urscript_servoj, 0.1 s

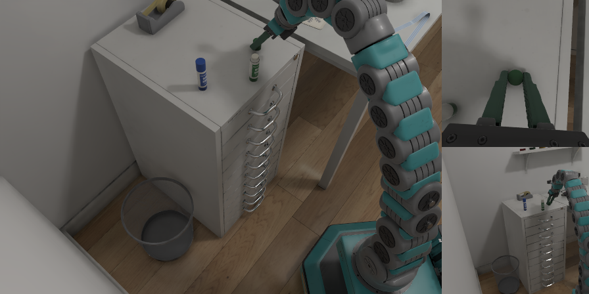R joints 73 8 -4 9 21 30 160, 380 -536 802, 39 -35 -85, -67 -74 0, 24. Torso joints 110. Camera 539 278 1546, -3 -54 -84, -100 8 -2
servoj([1.2752, 0.1380, -0.0690, 0.1549, 0.3593, 0.5267, 2.7929])
rq_move(179)
set_torso([0.110])

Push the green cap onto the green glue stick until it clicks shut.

servoj([1.2705, 0.1423, -0.0630, 0.1333, 0.3584, 0.5518, 2.7998])
rq_move(254)
